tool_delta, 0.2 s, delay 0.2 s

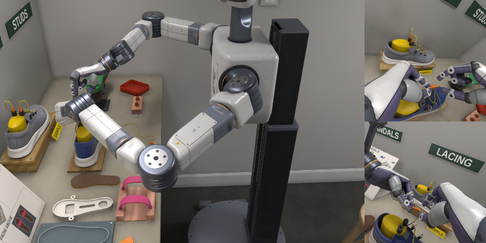R -373 647 1165, -31 85 -43, -88 -43 -21, 8, tips 15 30 124, 16 62 125, 6 44 75, -10 40 66, -21 39 60. L -379 670 1125, 15 52 84, 98 -18 -6, 0, tips 16 -37 125, 17 -51 125, 6 -44 68, -10 -41 60, -22 -40 54. Base. Camera 870, -1 54 84, 100 1 0

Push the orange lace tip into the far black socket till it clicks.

R506498506496493503501t500500500i500500500m500500500r500500500l501500500 L500500500500500500500t500494498i500501499m500500500r500500500l500500500
